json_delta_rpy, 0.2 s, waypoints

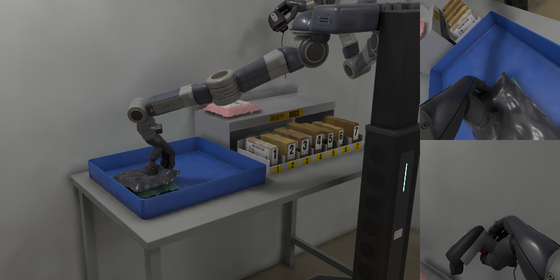R 578 -127 1337, 42 54 -73, 84 7 54, 37, tips 14 17 124, 21 69 125, 4 70 125, -12 69 122, -28 67 109. L 382 602 858, 0 24 -97, 2 97 24, 35, tips 15 -20 125, 21 -70 126, 5 -71 125, -12 -70 122, -27 -73 109. Base. Camera -968 1355 1461, 77 -56 -30, -58 -81 -1

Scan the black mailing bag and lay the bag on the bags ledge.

{"right": {"position": {"x": 0.0, "y": 0.3, "z": 0.4}, "rotation": {"roll": 0.1, "pitch": 0.0, "yaw": 0.0}, "grip": 0.23, "thumb": {"thumb_x": 0.0, "thumb_y": 29.3, "thumb_z": -7.0}, "index": {"index_x": 0.1, "index_y": -14.9, "index_z": -4.1}, "middle": {"middle_x": -0.2, "middle_y": -7.9, "middle_z": -2.5}, "ring": {"ring_x": 0.6, "ring_y": -6.1, "ring_z": -1.8}, "little": {"little_x": 0.0, "little_y": -0.1, "little_z": 0.0}}, "left": {"position": {"x": 0.0, "y": 0.0, "z": -0.6}, "rotation": {"roll": -0.1, "pitch": 0.0, "yaw": 0.0}, "grip": 0.25, "thumb": {"thumb_x": 0.0, "thumb_y": -10.0, "thumb_z": -1.0}, "index": {"index_x": 0.0, "index_y": 7.0, "index_z": -1.0}, "middle": {"middle_x": -1.0, "middle_y": 4.0, "middle_z": 0.0}, "ring": {"ring_x": 0.0, "ring_y": 5.0, "ring_z": 0.0}, "little": {"little_x": 0.0, "little_y": 5.0, "little_z": 0.0}}, "base": {"forward": 0.0, "left": -0.1, "turn_left": 0.0}}
